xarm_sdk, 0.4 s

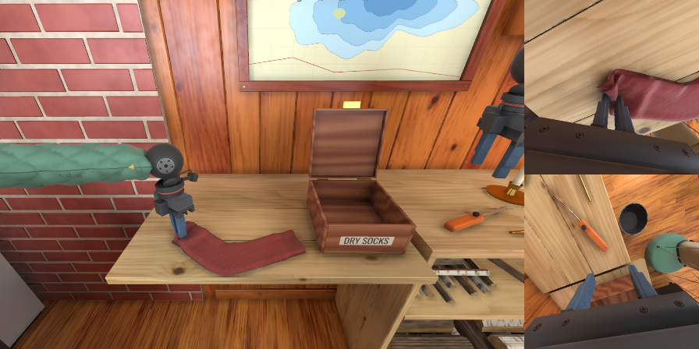R 570 -532 212, 0 0 -100, -98 19 0, 59. L 621 206 -5, -12 -4 -99, -63 -77 11, 11. Head -2 29. Camera 150 -6 435, 87 -3 -49, -4 -100 0
right.set_servo_cartesian([570.3, -531.5, 212.2, 179.9, 0.1, -101.0])
right.set_gripper_position(455)
left.set_servo_cartesian([621.1, 205.6, -4.6, 173.9, 4.0, -39.7])
left.set_gripper_position(87)
head.move(-2.3, 28.7)

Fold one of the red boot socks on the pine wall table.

right.set_servo_cartesian([570.2, -530.9, 212.3, 179.9, 0.1, -101.0])
left.set_servo_cartesian([612.3, 191.9, 31.7, 174.0, 4.2, -39.5])
left.set_gripper_position(40)
